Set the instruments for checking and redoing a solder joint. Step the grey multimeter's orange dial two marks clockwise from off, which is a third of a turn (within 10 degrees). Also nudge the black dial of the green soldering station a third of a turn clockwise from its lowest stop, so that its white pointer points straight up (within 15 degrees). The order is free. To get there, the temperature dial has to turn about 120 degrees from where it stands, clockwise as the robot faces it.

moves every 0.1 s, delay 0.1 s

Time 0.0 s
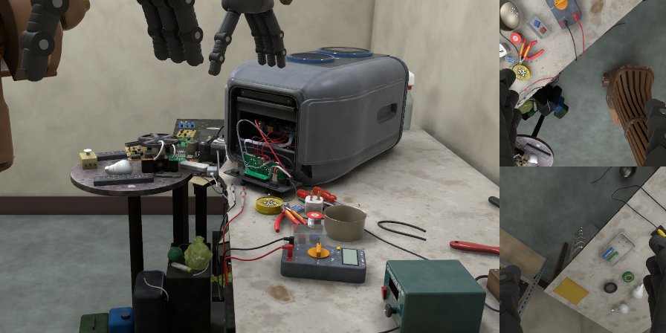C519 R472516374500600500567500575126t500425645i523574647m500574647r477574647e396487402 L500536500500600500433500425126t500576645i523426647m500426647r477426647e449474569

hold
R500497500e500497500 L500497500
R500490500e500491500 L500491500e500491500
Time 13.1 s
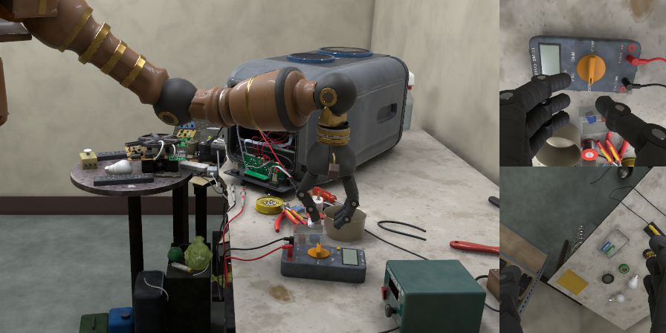C519 R472496374500600500567500575126t500425645i523574647m500574647r477574647e396468401 L541607497500600500401500517025t500522644i523479647m500479647r477479647e466562535

R500500500
hold
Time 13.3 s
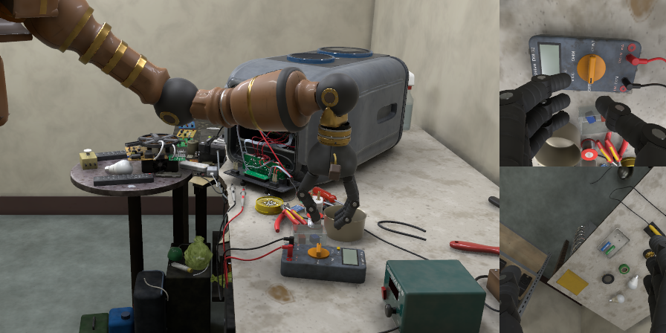C519 R472496374500600500566500575126t500425645i523574647m500574647r477574647e396467401 L542607497500600500401500517025t500522644i523479647m500479647r477479647e466562535

hold
hold
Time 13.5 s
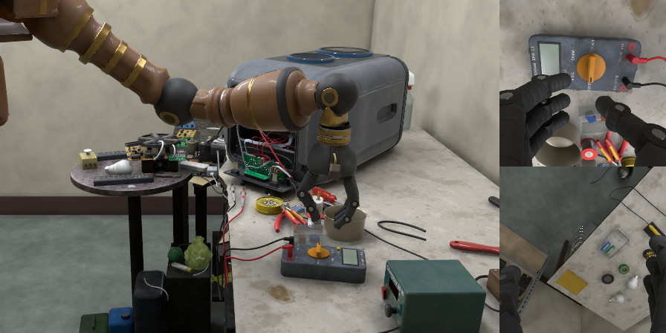C519 R472496375500600500566500575126t500425645i523574647m500574647r477574647e396467402 L541607497500600500401500517025t500522644i523479647m500479647r477479647e466562535

L499500498
hold
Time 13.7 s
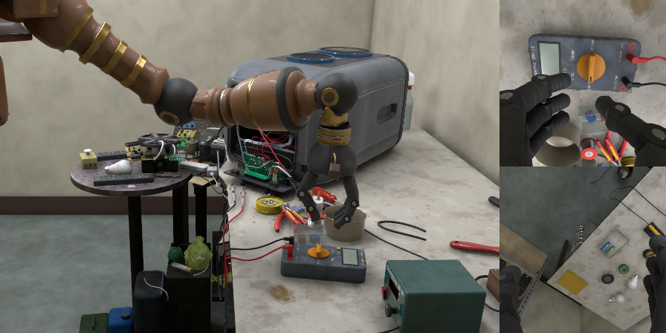C519 R472496375500600500566500575126t500425645i523574647m500574647r477574647e396467402 L541607497500600500401500517025t500522644i523479647m500479647r477479647e466562535

hold
R499499500
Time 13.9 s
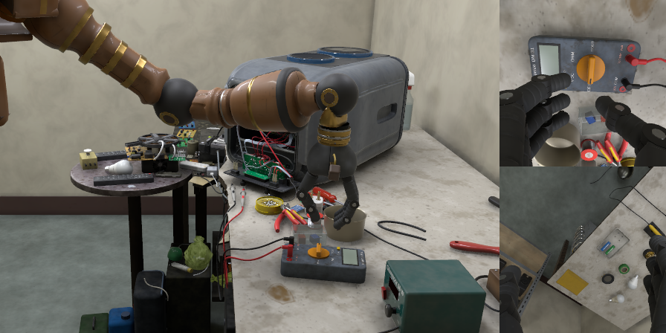C519 R472496374500600500566500575126t500425645i523574647m500574647r477574647e396466402 L541607497500600500401500517025t500522644i523479647m500479647r477479647e466563535

hold
L498503498
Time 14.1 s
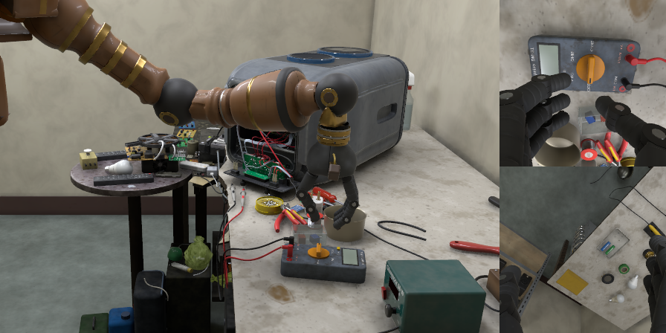C519 R472496374500600500567500575126t500425645i523574647m500574647r477574647e396466402 L541607497500600500401500517025t500522644i523479647m500479647r477479647e466563535

L494509494
L492516492500499500500
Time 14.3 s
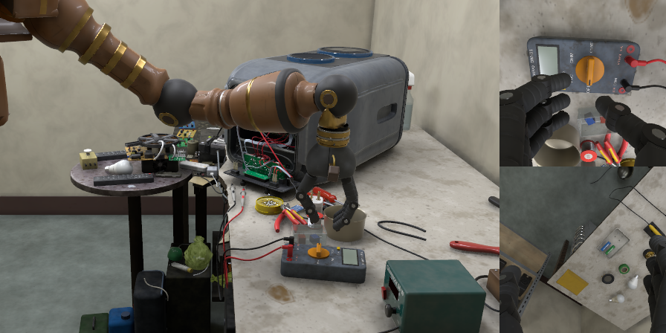C519 R472496374500600500567500575126t500425645i523574647m500574647r477574647e396466402 L540609495500600500401500517025t500522644i523479647m500479647r477479647e465564534

L493520493500498499500
L495521495
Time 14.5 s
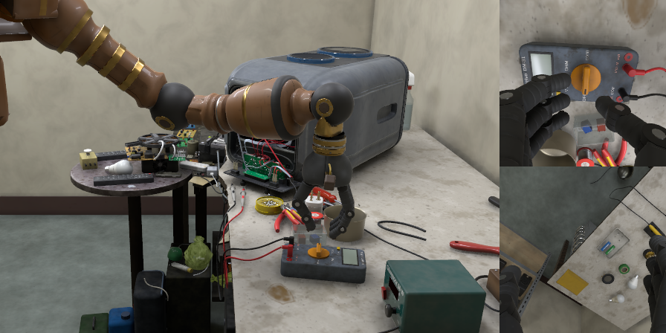C519 R472496374500600500567500575126t500425645i523574647m500574647r477574647e396466402 L539612494500600500401500516025t500522644i523479647m500479647r477479647e464565534

L497518497500499500500
L499513499
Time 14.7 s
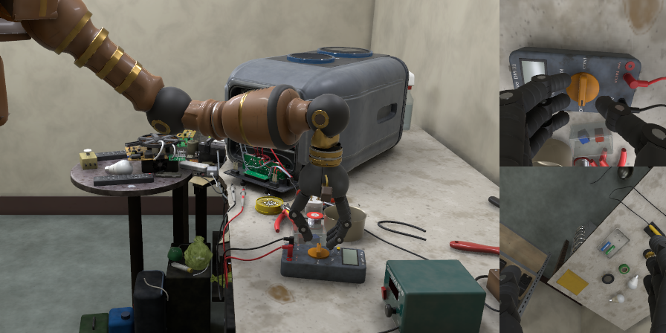C519 R472496374500600500567500575126t500425645i523574647m500574647r477574647e396466402 L538618493500600500401500515025t500522644i523479647m500479647r477479647e462567533

L500509500
L500505500
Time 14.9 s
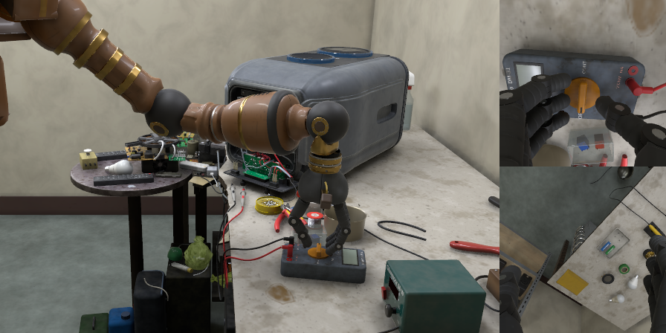C519 R472496374500600500567500575126t500425645i523574647m500574647r477574647e396466402 L538620493500600500401500515025t500522644i523479647m500479647r477479647e462568532

hold
hold
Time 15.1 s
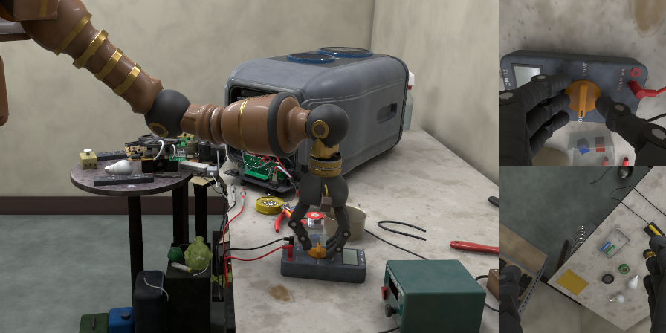C519 R472496374500600500567500575126t500425645i523574647m500574647r477574647e396466402 L538620493500600500401500515025t500522644i523479647m500479647r477479647e462568532

hold
hold
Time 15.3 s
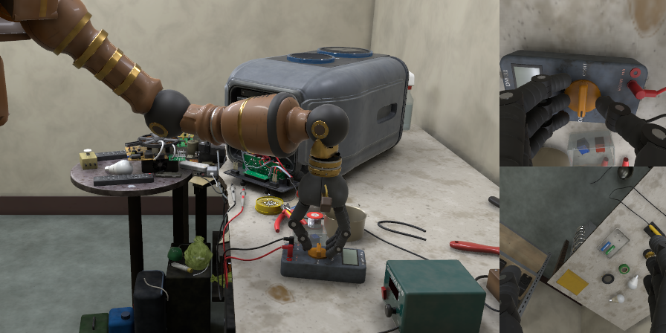C519 R472496374500600500567500575126t500425645i523574647m500574647r477574647e396466402 L538620493500600500401500515025t500522644i523479647m500479647r477479647e462568532

hold
R499499501
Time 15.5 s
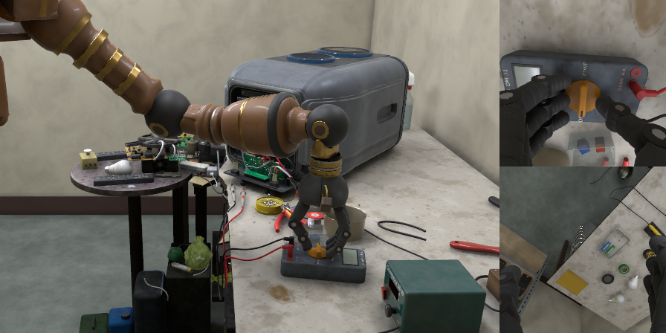C519 R472496375500600500566500575126t500425645i523574647m500574647r477574647e396466402 L538620493500600500401500514025t500522644i523479647m500479647r477479647e461568532

L500499502
L500500500
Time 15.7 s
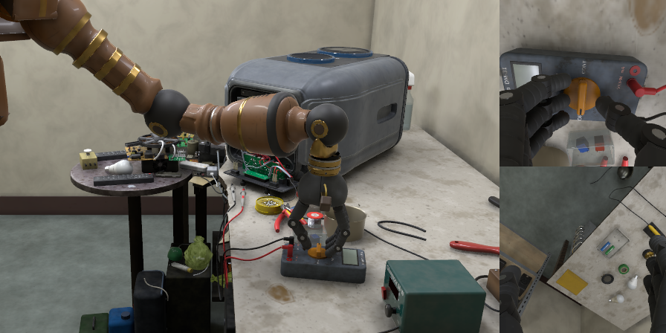C519 R472496375500600500566500575126t500425645i523574647m500574647r477574647e396467402 L538620494500600500401500515025t500522644i523479647m500479647r477479647e461568532

L500500499
hold
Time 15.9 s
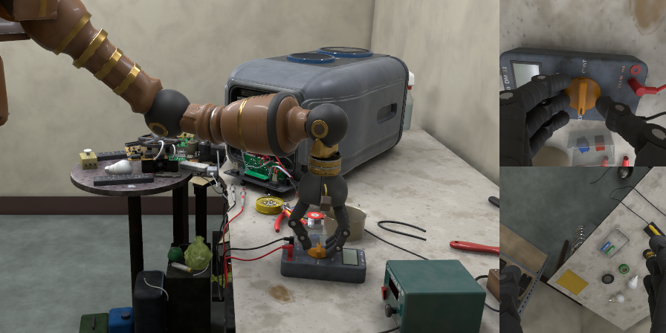C519 R472496374500600500567500575126t500425645i523574647m500574647r477574647e396467402 L538620493500600500401500515025t500522644i523479647m500479647r477479647e461568532

Lt500497500i500504500m500504500r500504500
R499499501 L500499501t500496501i500505500m500505500r500505500
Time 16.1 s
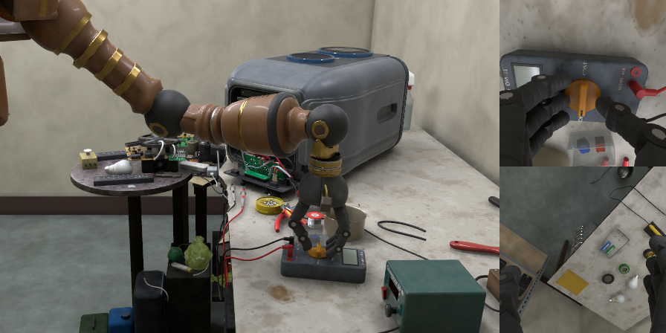C519 R472496374500600500567500575126t500425645i523574647m500574647r477574647e396467401 L538620493500600500401500515024t500522644i523480647m500480647r477480647e462568532

Li500505500m500505500r500505500
Lt500496500i500505500m500505500r500505500
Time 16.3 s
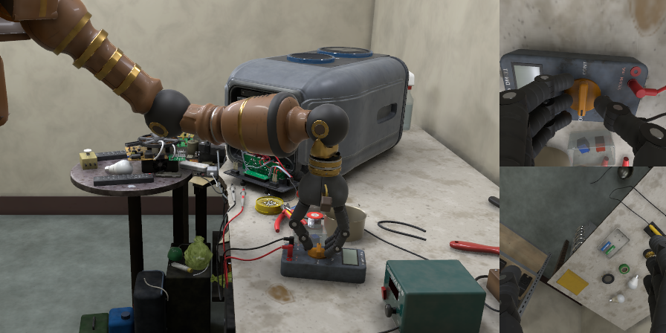C519 R472496374500600500567500575126t500425645i523574647m500574647r477574647e396467401 L538620493500600500401500515018t500520645i523483647m500483647r477483647e462568532

Lt500495500i500505500m500505500r500505500
Lt500495500i500505500m500505500r500505500
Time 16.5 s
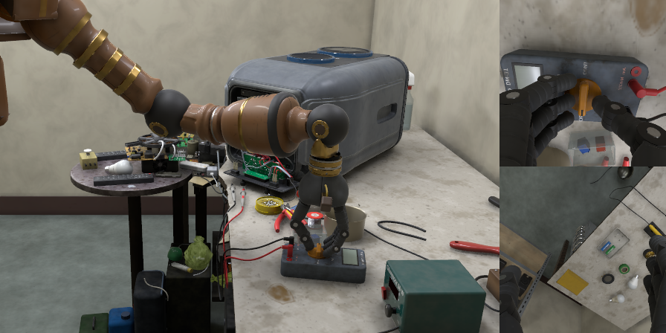C519 R472496374500600500567500575126t500425645i523574647m500574647r477574647e396467401 L538620493500600500401500515015t500518645i523485647m500485647r477485647e462568532

Lt500495500i500505500m500505500r500505500
Lt500495500i500505500m500505500r500505500
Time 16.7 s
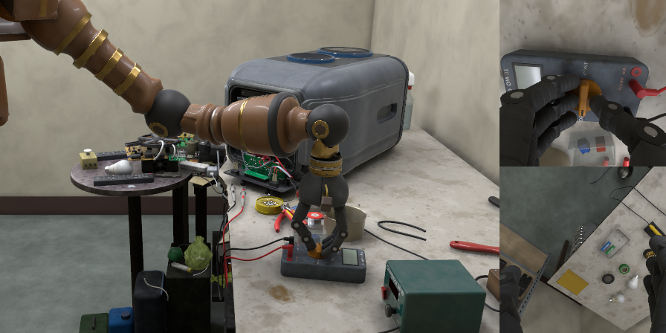C519 R472496374500600500567500575126t500425645i523574647m500574647r477574647e396467401 L538620493500600500401500515009t500515645i523488647m500488647r477488647e462568532

Lt500495500i500505500m500501500r500505500
Lt500498499i500502499m500502499r500501499
